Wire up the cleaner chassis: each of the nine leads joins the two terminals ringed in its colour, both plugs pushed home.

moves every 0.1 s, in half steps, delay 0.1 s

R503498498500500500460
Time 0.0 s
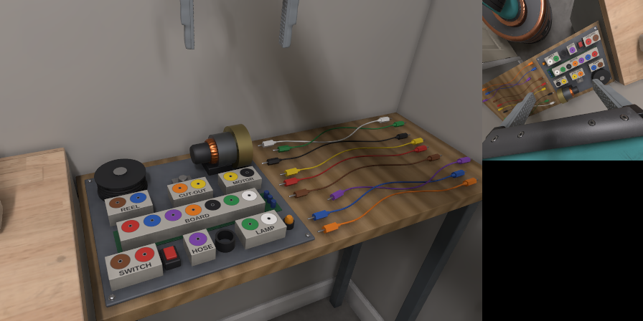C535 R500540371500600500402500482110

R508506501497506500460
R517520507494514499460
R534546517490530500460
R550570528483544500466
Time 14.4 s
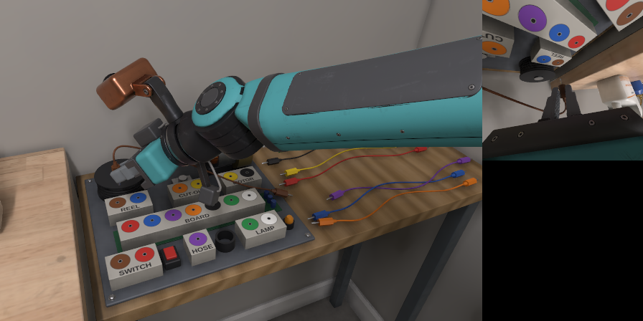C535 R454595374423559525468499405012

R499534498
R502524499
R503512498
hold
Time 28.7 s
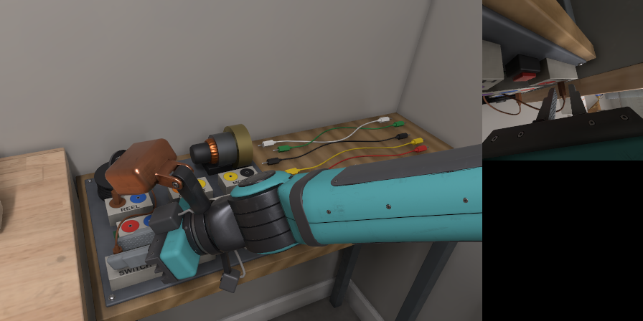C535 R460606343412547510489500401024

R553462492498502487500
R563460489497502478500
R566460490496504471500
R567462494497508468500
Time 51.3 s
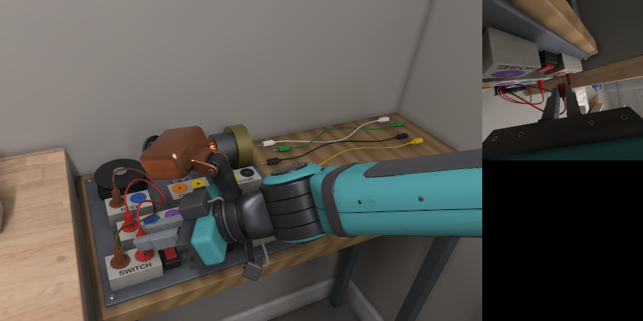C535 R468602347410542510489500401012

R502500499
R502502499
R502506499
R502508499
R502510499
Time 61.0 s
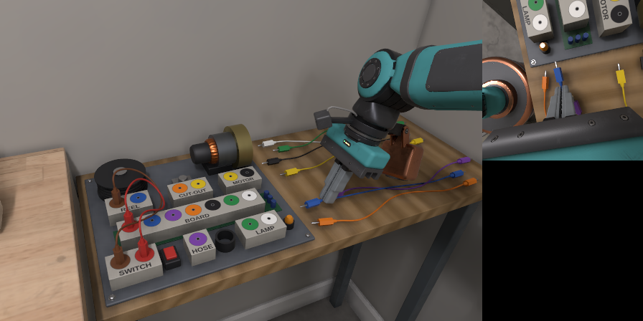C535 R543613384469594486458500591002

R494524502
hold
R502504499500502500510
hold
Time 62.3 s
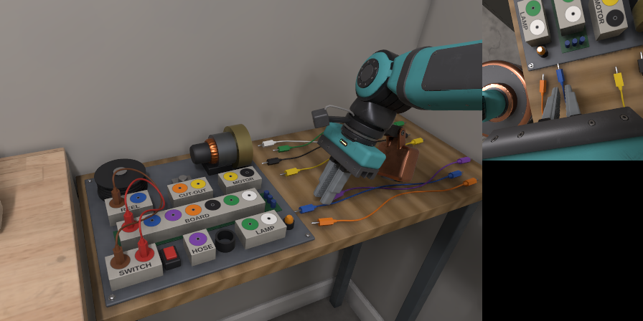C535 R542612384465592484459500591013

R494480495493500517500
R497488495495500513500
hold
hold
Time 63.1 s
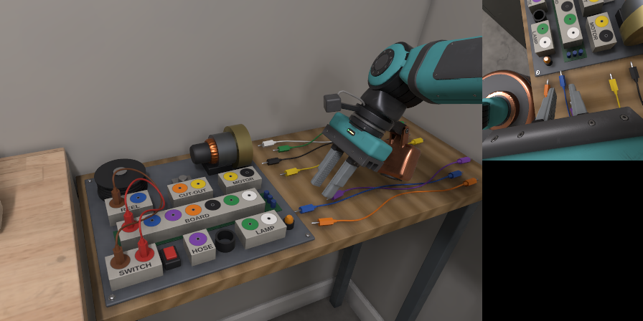C535 R540608384454587480460500592036

R497504492500540503500
R494506492500544503500
R494506492500546503500
R494508495501546504500
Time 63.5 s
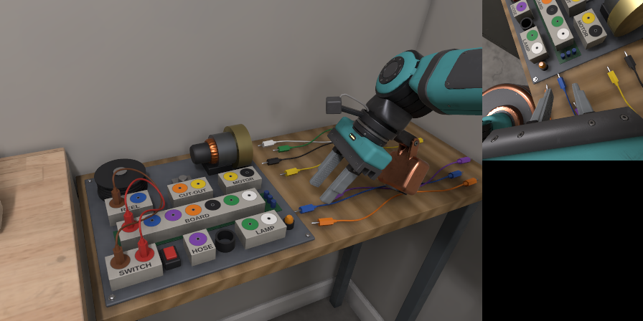C535 R540608383450586490481500598038

R494508495501546504500
R493508493501546504500
R490512493501544504500
R483520497501534502500
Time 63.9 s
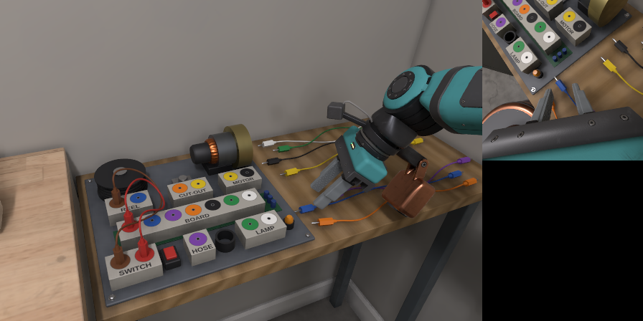C535 R538610382447584504509500600038

R478530501501522502500
R481530504
R487524502500504500500
R496512501
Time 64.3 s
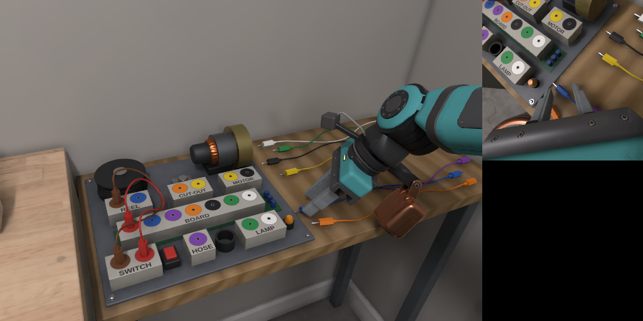C535 R535615382447584513525500597038

hold
hold
hold
R500498497500500500462
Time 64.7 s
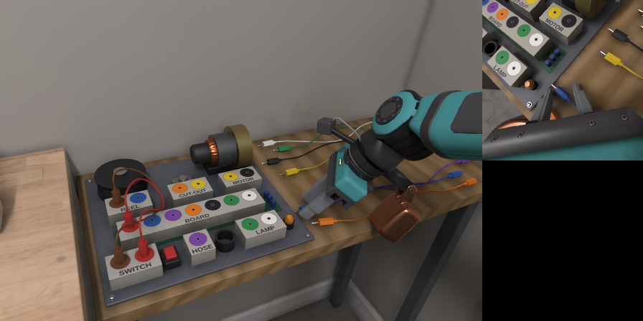C535 R534617382447584514526500597038

hold
hold
hold
hold
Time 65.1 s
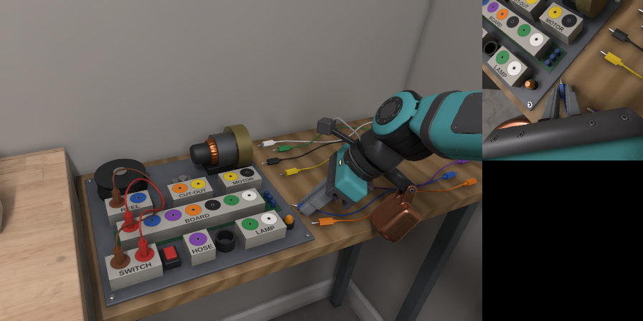C535 R534617382447584514526500597013

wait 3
R499476496500492500500
R500454490500482497500
R499430478500460493500
R500420468499438488500
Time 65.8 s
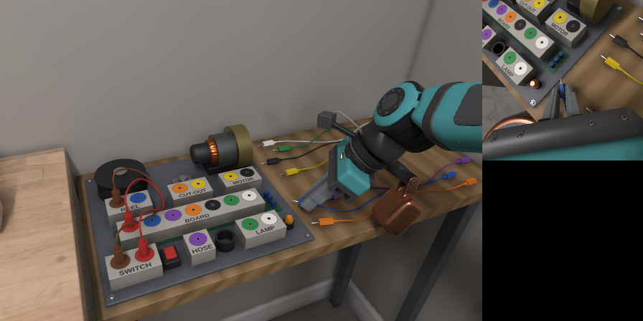C535 R534612381447584510519500598013

R498418462500422486500
R498426460500418486500
R497436458502416486500
R494442457505416487500
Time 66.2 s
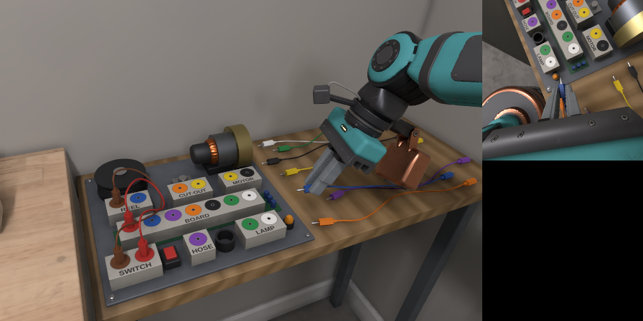C535 R534599375455589488475500597013

R487448458508416484500
R482454457511418485500
R474462460514420485500
R468466459515420487500
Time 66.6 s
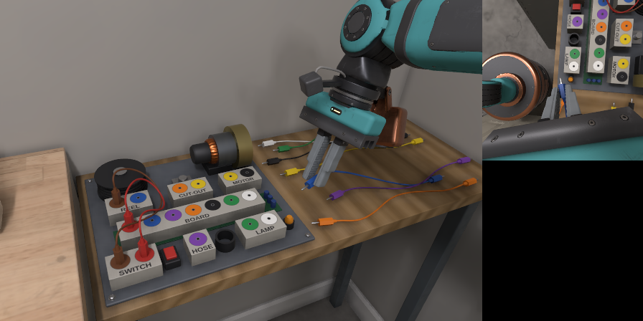C535 R531590368474593475431500572013

R459474460520420486500
R454478459524420488500
R445486461526422491500
R439490462528422495500
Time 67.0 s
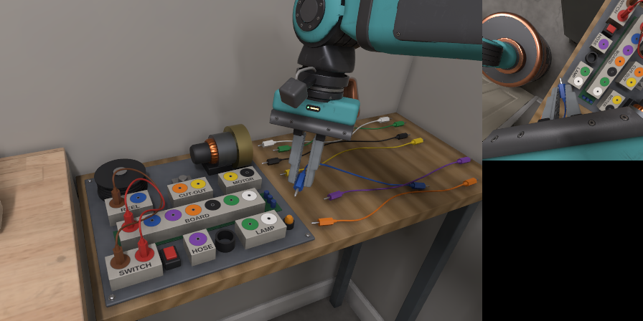C535 R524586361494598479405500530013

R434496469532424500500
R430496474534424503500
R427498483537426508500
R424498493538428512500
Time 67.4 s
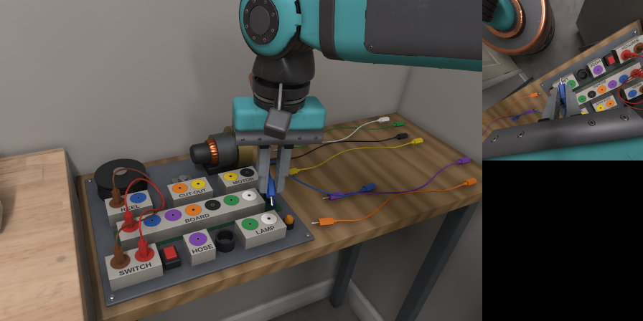C535 R512585356501600498401500484013

R423498506540430518500
R421496517539432524500
R418496529541432530500
R416498540540434535500
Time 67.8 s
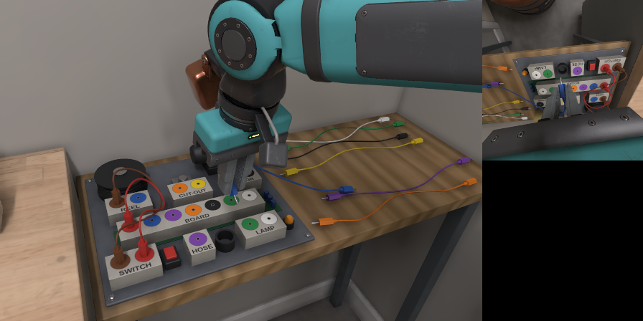C535 R496585358484596521421500439013

R413500550537436542500
R415498556532440546500
R422498556527446545500
R429500553523454543500
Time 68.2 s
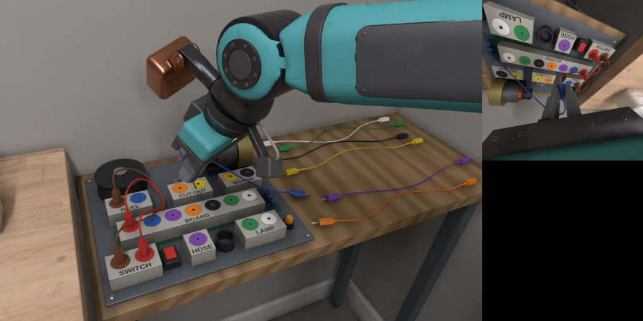C535 R482586365456585528446499416013

R436502548519458541500
R439512541516464540500
R439522536513468540500
R444532528509474537500
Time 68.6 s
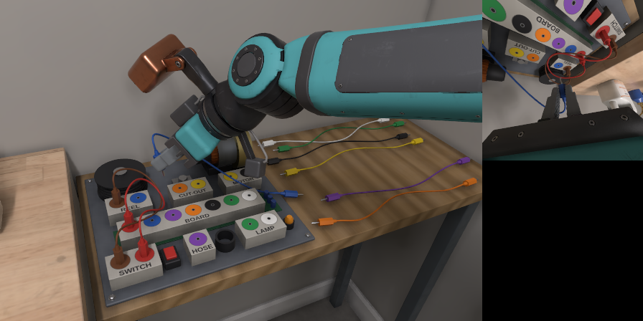C535 R470587373431569522470500405013

R457548516508484529500
R473564504506492518500
R489566498
R494558499
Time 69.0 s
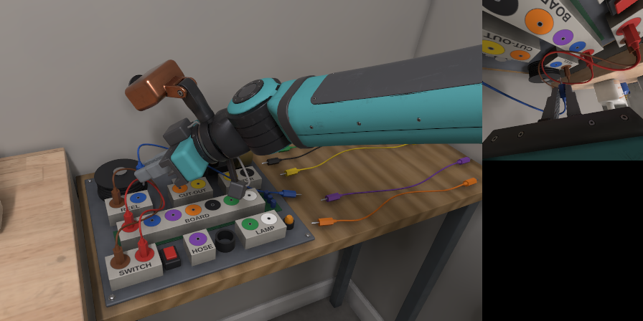C535 R463597376419556517479500402013

R489536508
R482518513
R482504513
R487498509
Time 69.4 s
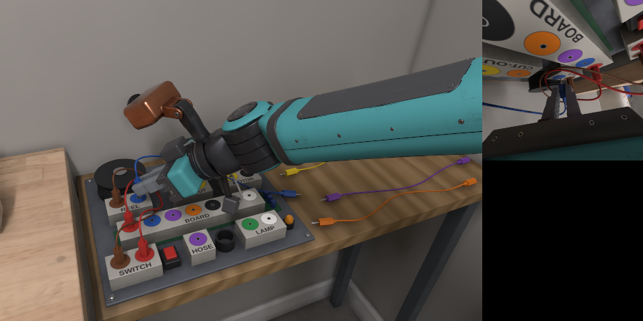C535 R460604378419556517479500402013

hold
hold
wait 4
R504496499
hold
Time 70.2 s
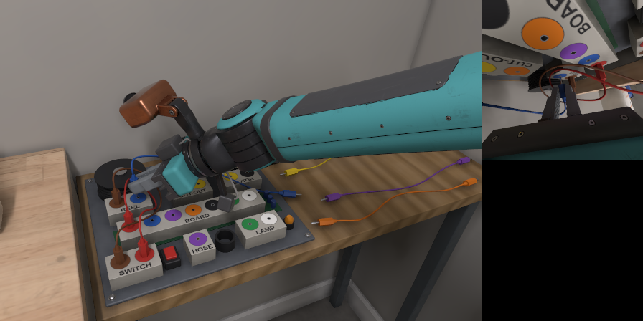C535 R459603378419556517479500402013

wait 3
R502498496
R502500496
R502504496
R502508499
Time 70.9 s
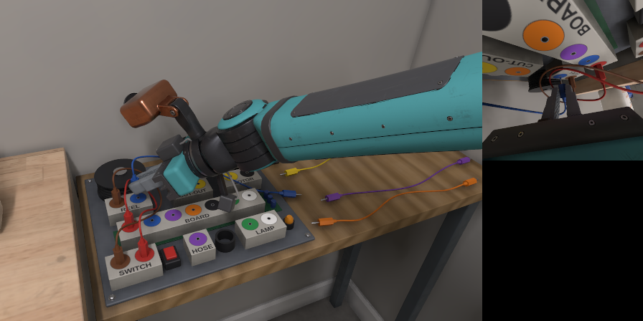C535 R459604378419556517479500402013

R502510499
R502508499
hold
R502502499
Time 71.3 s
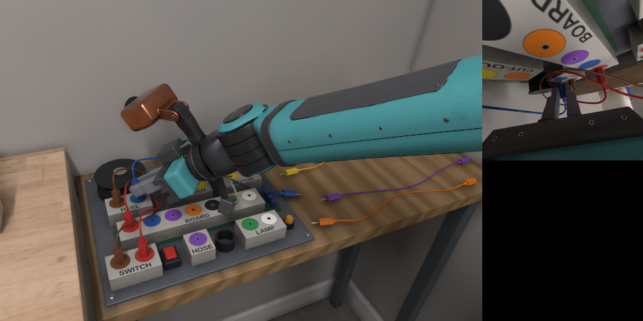C535 R459605378419556517479500402013

hold
hold
R502510499
R502518499
R502526499
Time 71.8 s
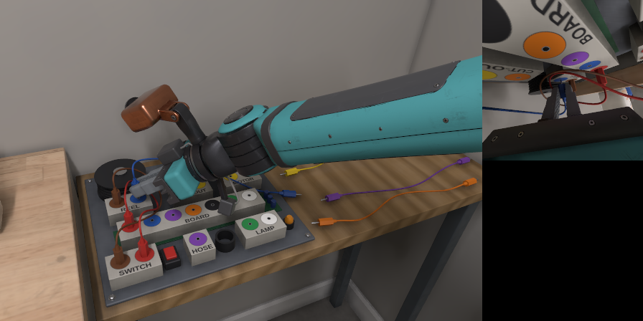C535 R459606378419556517479500402013

R502526499
R502526499
R502518499
R502510499
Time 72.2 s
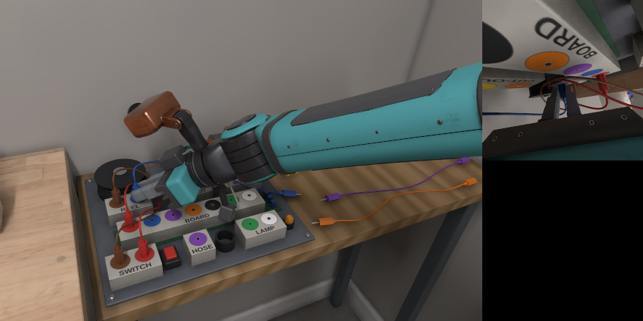C535 R459608378418554518479500402013

R502502499
R502498499
R502494499
hold
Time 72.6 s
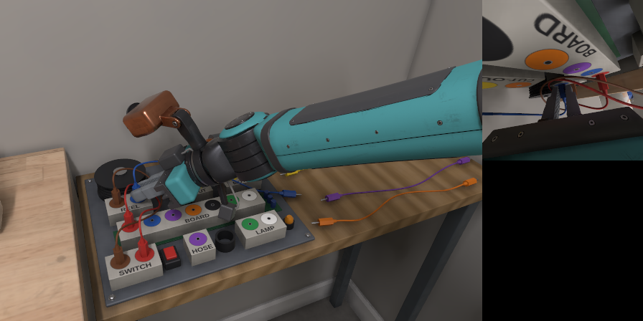C535 R459608378419555517479500402013

hold
hold
R502494499500502500511
hold
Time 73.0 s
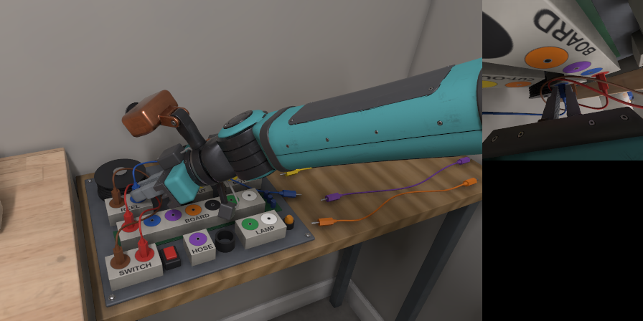C535 R459608378419556517479500402013

hold
hold
R510490497
R524476495500498500500
R550458491499494496500
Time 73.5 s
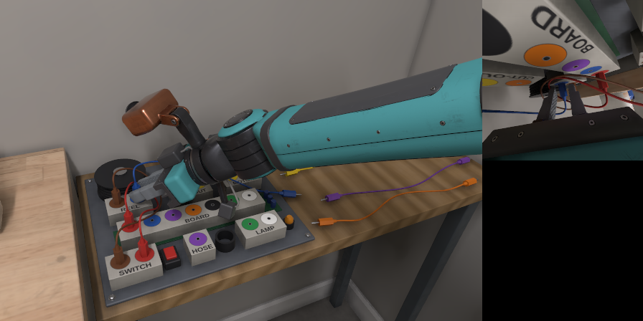C535 R461606378419556518479500402024

R582444488497484485500
R610446496495478469500
R625464510494474450500
R633486525495474437500
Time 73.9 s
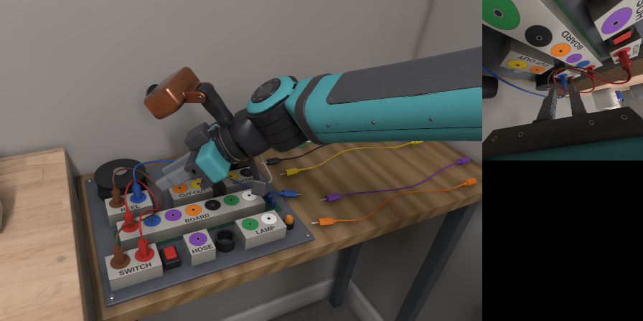C535 R477598377427568508490500401024

R641498537498474428500
R648500542500474424500
R647498545503474422500
R642500544505476420500
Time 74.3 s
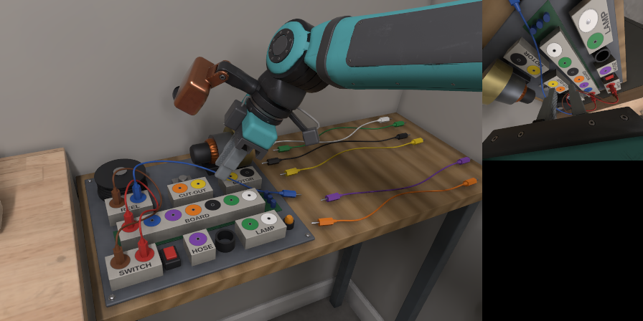C535 R498597383456590499504501400024

R632504541506478419500
R615506534510482421500
R592508526511486429500
R564510518511490443500
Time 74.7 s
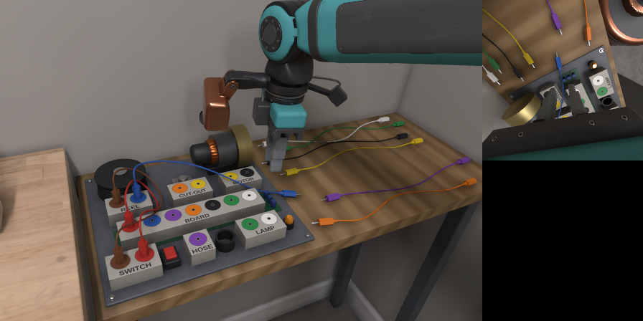C535 R520598390502600500517500401024

R543512511507494461500
R523512505505496477500
R511510502
R504504499501500494500
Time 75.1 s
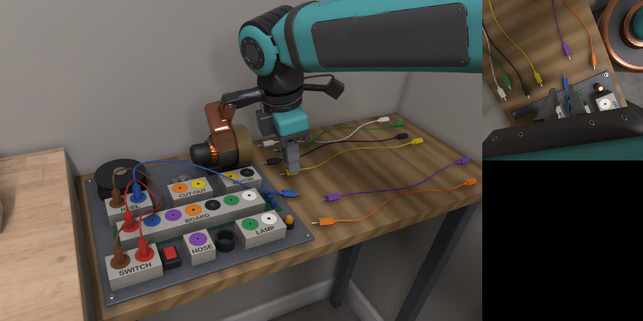C535 R528601392524597505521500402024

hold
hold
R502508496501504494500
R503522493503508490500
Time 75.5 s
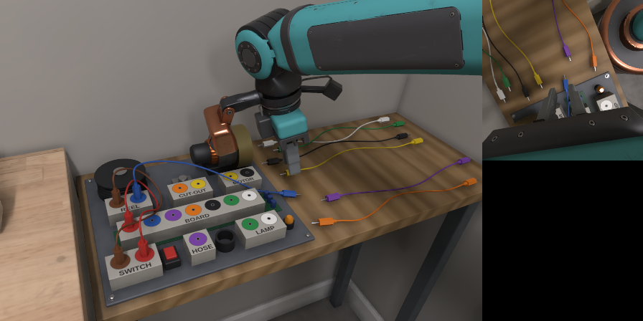C535 R528601392526596505520500402024

R501544492502512489500
R500556493503510490500
R501560494501506494500
R500552497
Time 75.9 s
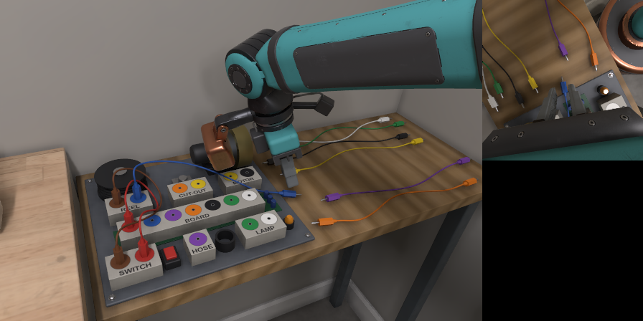C535 R528609391532595505514500401024

R503536498
R502522499500500500500
hold
R502504499
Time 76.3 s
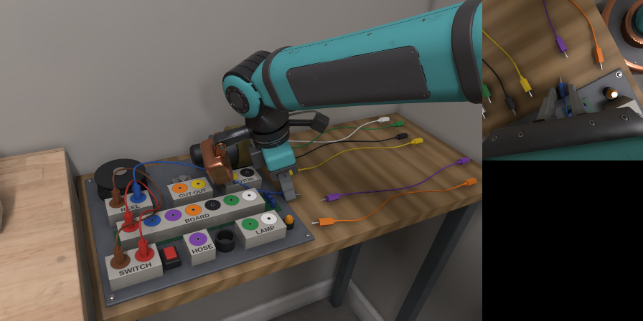C535 R528616391533594504514500401024

hold
R502500499500500500476
hold
hold
hold
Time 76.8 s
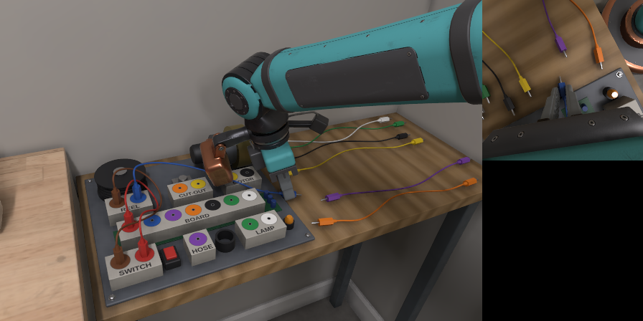C535 R528616391533594504514500401013

hold
hold
R500478497501500504500
R498454497500502510500
R487414489498504528500
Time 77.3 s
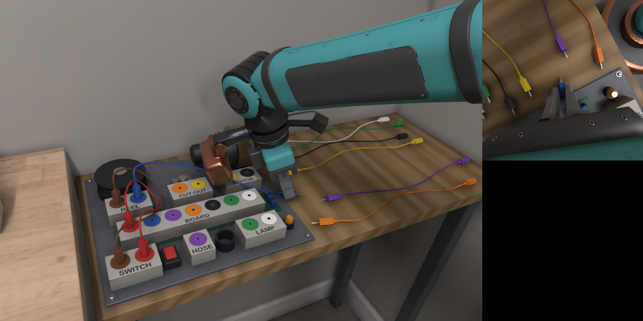C535 R527615391532595504514500401013

R473392482495508548500
R450396472493512566500
R429418462493514576500
R406452451496518581500
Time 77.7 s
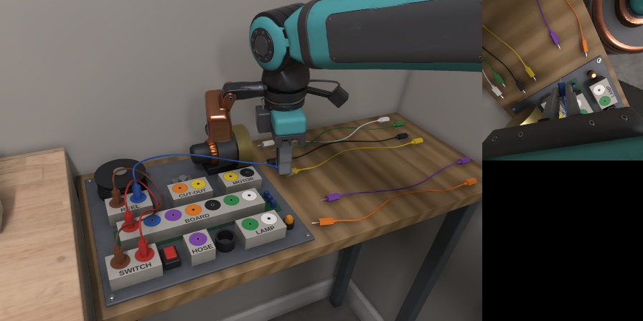C535 R522598388504600500508500400013

R391474443497520583500
R382486437500522583500
R379488434502524582500
R382488437506526581500
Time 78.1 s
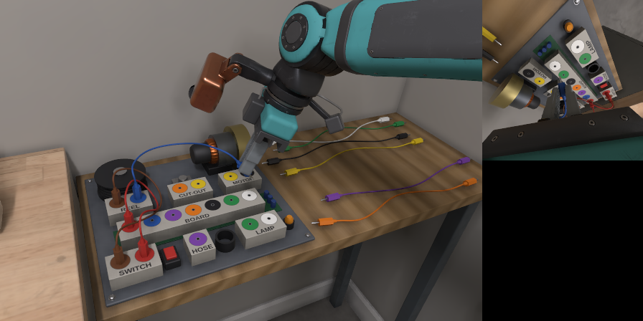C535 R500593377452587503495500400013

R386488439508526577500
R390500448509522567500
R395518456508516556500
R414534468507510537500
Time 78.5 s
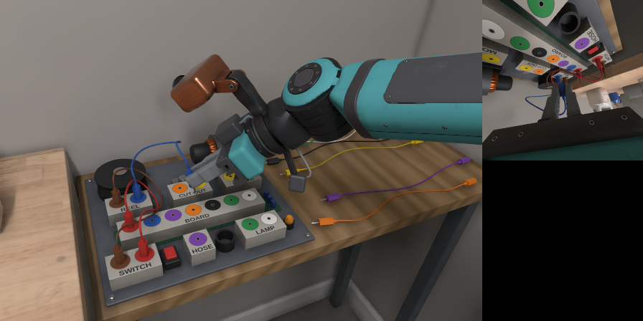C535 R482592368424563514482500402013

R433542479505506524500
R452538485
R466534490502500506500
R480526492
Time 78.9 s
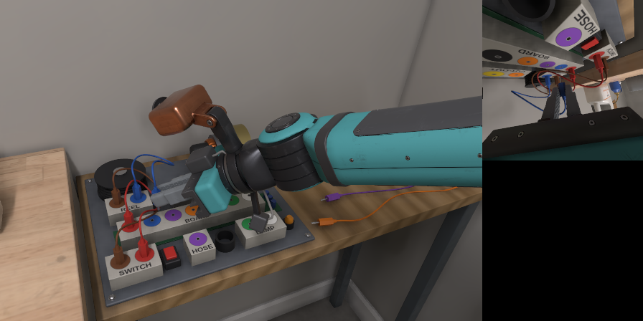C535 R470599365416551518478500402013

R492518496
hold
hold
hold
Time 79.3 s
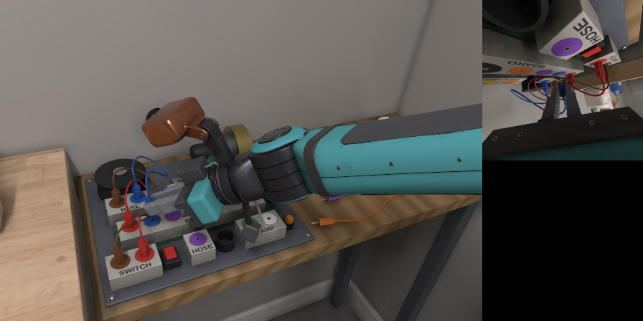C535 R468602364416551518479500402013

R502502499
R499506498
R489506505
R476502512
R466498517
